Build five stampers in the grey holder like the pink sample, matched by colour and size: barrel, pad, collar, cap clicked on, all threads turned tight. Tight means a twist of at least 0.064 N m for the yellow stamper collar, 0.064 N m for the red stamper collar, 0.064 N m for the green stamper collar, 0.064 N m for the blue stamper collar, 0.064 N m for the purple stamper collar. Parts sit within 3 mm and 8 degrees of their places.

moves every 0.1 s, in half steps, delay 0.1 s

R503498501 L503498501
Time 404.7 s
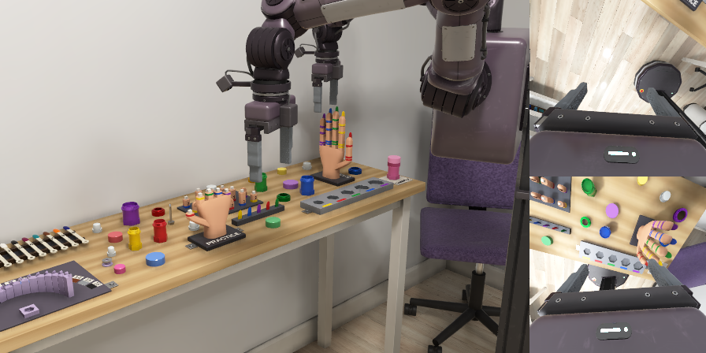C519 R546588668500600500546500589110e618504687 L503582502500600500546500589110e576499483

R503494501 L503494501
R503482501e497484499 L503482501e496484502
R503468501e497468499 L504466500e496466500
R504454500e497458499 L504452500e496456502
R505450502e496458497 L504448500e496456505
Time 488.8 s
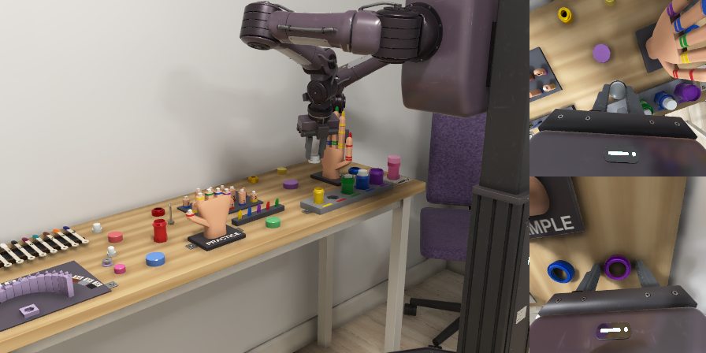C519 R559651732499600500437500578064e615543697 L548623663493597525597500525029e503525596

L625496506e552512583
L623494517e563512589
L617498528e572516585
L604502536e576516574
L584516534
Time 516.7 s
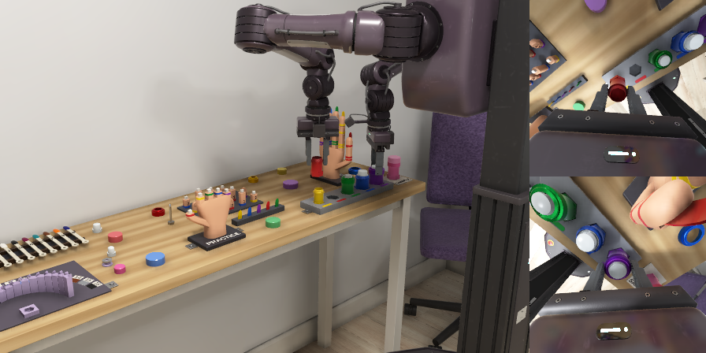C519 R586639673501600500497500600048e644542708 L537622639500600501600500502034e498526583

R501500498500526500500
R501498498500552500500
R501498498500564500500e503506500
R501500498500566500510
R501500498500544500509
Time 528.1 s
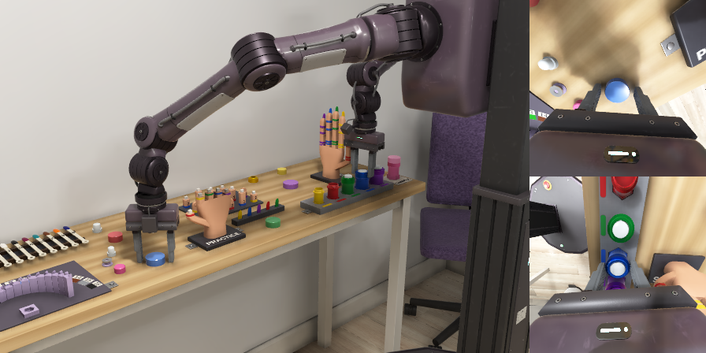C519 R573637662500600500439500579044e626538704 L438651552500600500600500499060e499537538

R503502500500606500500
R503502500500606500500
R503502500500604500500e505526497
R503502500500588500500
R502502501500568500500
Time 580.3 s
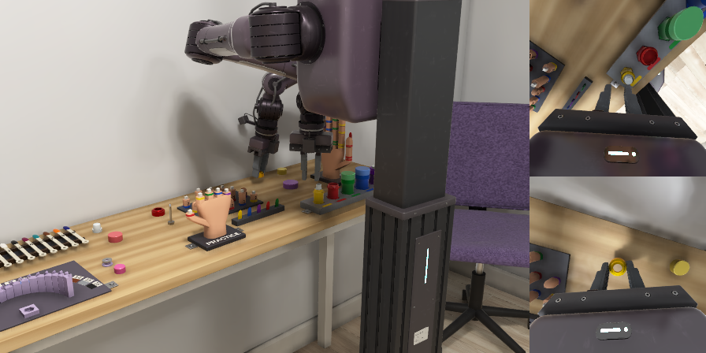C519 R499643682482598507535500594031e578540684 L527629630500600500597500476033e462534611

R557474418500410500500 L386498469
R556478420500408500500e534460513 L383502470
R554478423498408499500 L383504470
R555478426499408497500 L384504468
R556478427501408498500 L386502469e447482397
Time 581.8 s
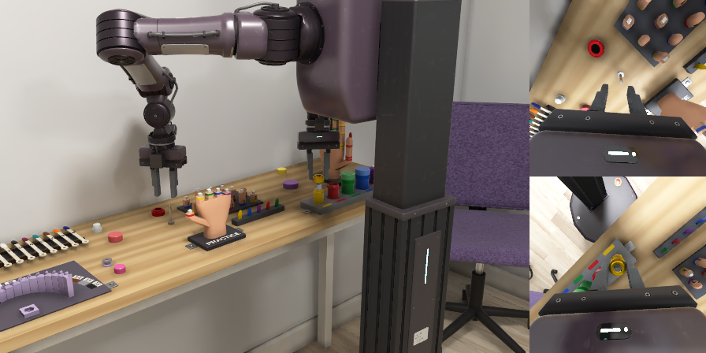C519 R538630632501598481400500495031e583521687 L427632605501600500597499476034e432526541

L387502470
L390504470
L392508474e496496524
L406516478e495502535
R503500499 L427526483
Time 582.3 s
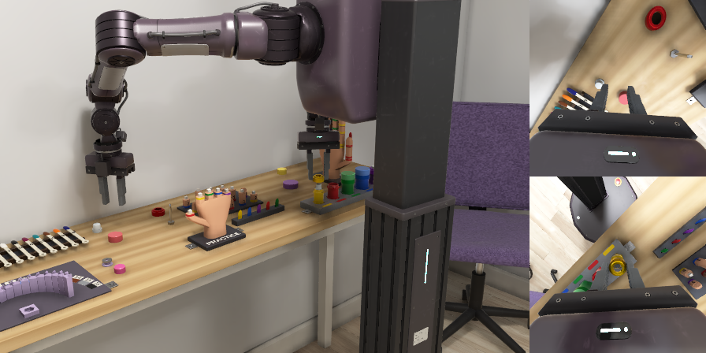C519 R538630632501598481400500496031e583521687 L398636598501600500597499476034e432526543

L457534488
L480532494e500528522
L495522497
hold
L504498501
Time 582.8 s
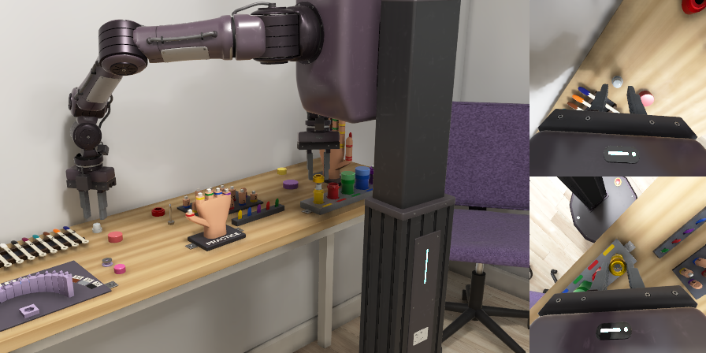C519 R538630632501598481400500496031e583521687 L393642596501600500597499475034e432531547

hold
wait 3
R504500501 L504496501
hold
L504496501
hold
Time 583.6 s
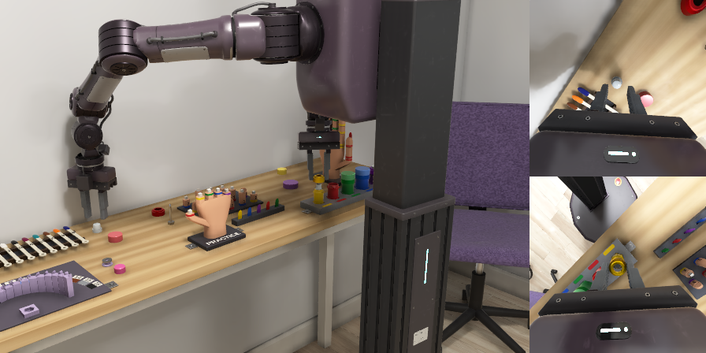C519 R538631632501598481400500496031e584521687 L393642597500600500597500476034e432531547

hold
R502510501 L501510498
R503520499 L498522499
R503524499 L500526500
R503520499 L502522501
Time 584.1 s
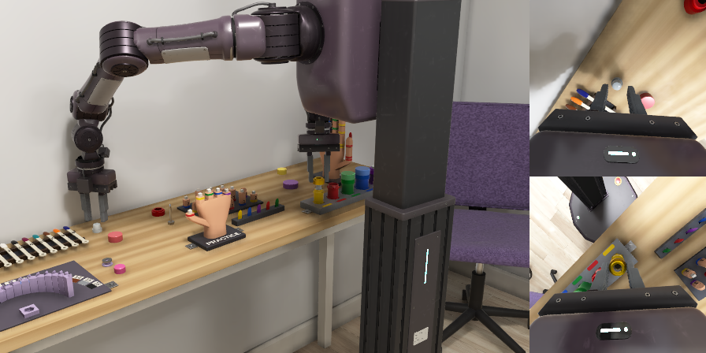C519 R538634632501598481400500496031e583524687 L393646597500600500597500476034e432533549

R503514499 L503516499502500501500
R503510499 L501508498
R503508499 L504502498
R503506499500502500500
R503504499500518500500e504504501 L503498499
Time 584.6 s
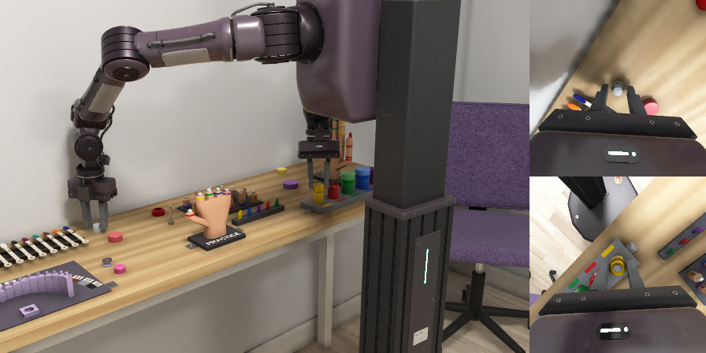C519 R538637632501598481400500496031e582526687 L393649597500600500597500476034e432534550

R503504499499536502500
R501504498499552502500
R500504500500564500500
R500504500500570500500e527520503
R500504500500572500500
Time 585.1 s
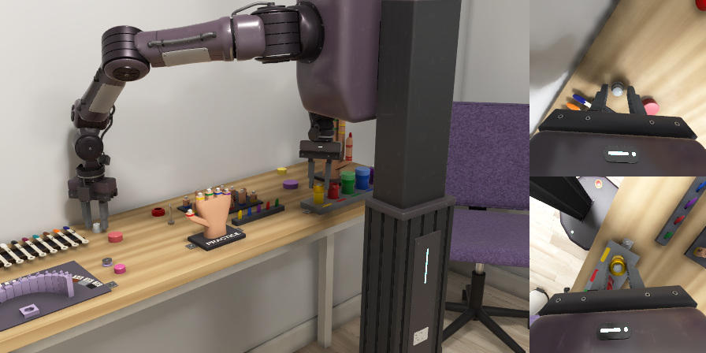C519 R538637632491598483411500545031e590529688 L393649597500600500597500476034e432534550

R500504500500572500500
R500504500500570500500
R502504501500570500500e510520499
R502504501500572500500
R502504501500572500500
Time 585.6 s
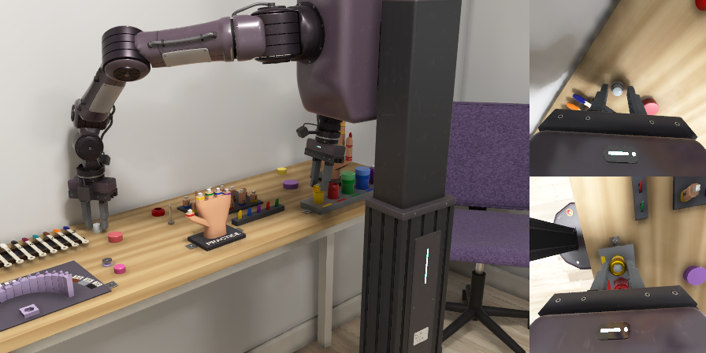C519 R538637632483598491452500587031e594535688 L393649597500600500597500476034e432535550

R500504500500570500500
R502504501500570500500e486522496
R502504501500568500500
R502504501500558500500
R500504500500546500500
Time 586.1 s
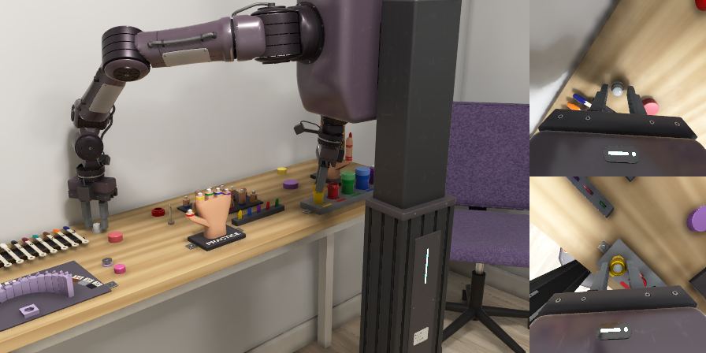C519 R538637633481598503514499599031e591541687 L393649597500600500597500476034e432534550

R500502500499526502500
R500502500499510502500
hold
hold
R503500499
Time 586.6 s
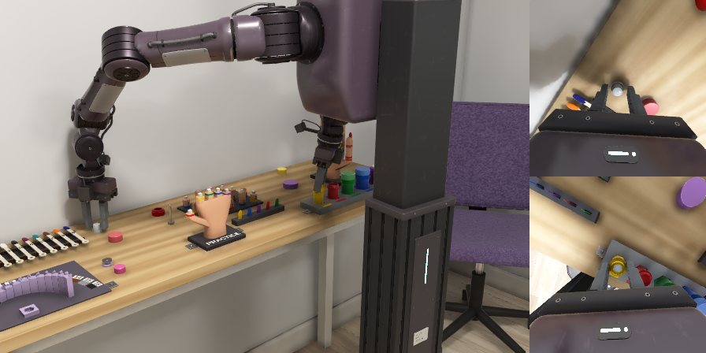C519 R538637633481598506530500595031e590543686 L393649597500600500597500476034e432534550

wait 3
R501500498500500500510
R501500498500500500508
hold
hold
R503500499500498500500
R503500499500480500500
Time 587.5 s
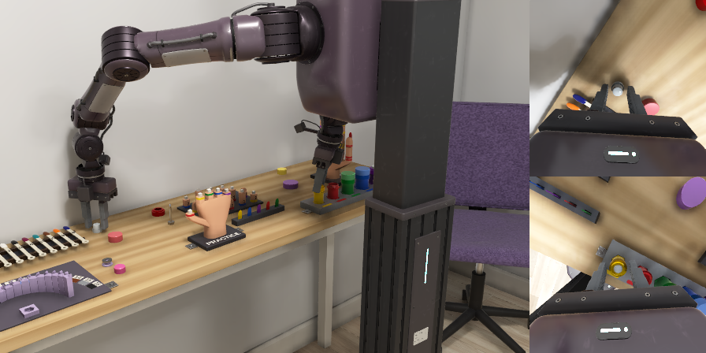C519 R537637633482598506530500595039e590543686 L393649597500600500597500476034e432534550

R503502499499458497500
R503502499501430496500
R503500499501406491500e489466505
R503500499502396489500
R503500499505392489500e456466497
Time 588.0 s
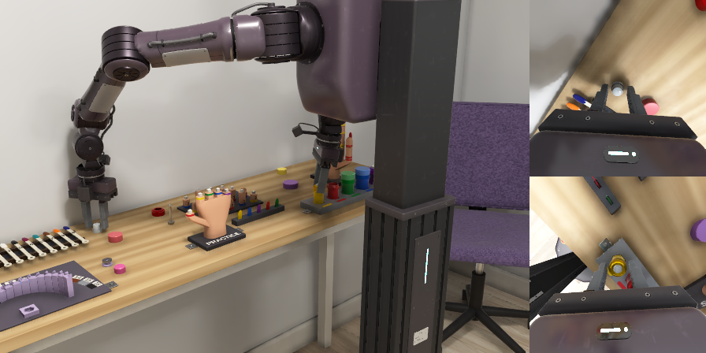C519 R538638633487599496470500595039e589537687 L393649597500600500597500476034e432534550

R504500498508392491500
R503500499510392492500e442470490
R503500499511392495500
R503500499509392497500e447468486
R503498499507392497500
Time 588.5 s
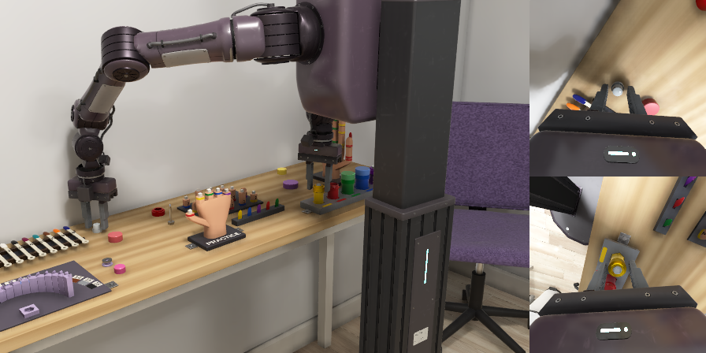C519 R538638632499600497403500522039e574528684 L393649597500600500597500476034e432534550

R502498501504392501500
R504500501502394501500e476470489
R503500499499394502500
R501498498499392502500e490486493
R503498499500392500500
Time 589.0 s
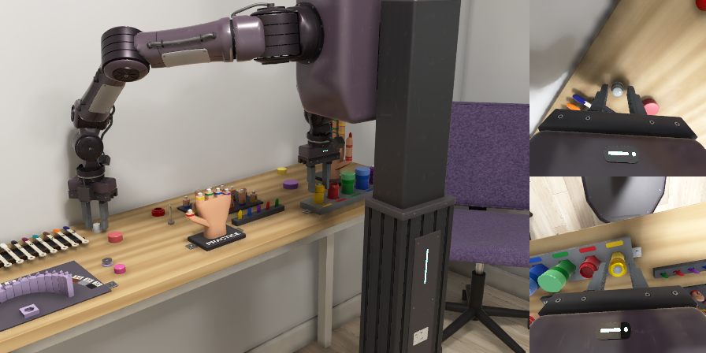C519 R538638633500600500431500428039e568521681 L393649597500600500597500476034e432535550

R503498499500392500500e498502499
R503498499500392500500
R503500499500392500500e492496497
R503500499500392500500e496500499
R502500501500392500500e498502499
